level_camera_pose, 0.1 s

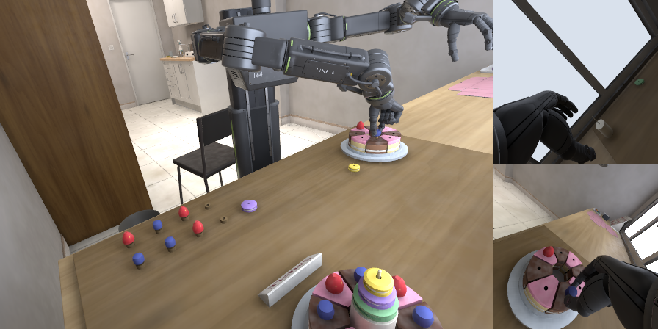R 332 278 691, -4 100 6, 80 0 60, 7, tips 14 26 104, 13 53 105, 6 38 52, -9 36 47, -18 35 43. L 542 98 700, 15 93 -34, -38 37 85, 60, tips 13 -3 105, 17 -76 105, 4 -75 105, -10 -76 102, -23 -77 91. Base. Camera 369, -5 44 90, 99 11 0
R583569423496600506580500560007t500500500i500500500m500500500r500500500l500500500 L635524425515593466462537585060t500500500i500500500m500500500r500500500l500500500 B500500500

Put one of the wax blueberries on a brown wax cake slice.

R583571423496600506580500560000t501511496i502489497
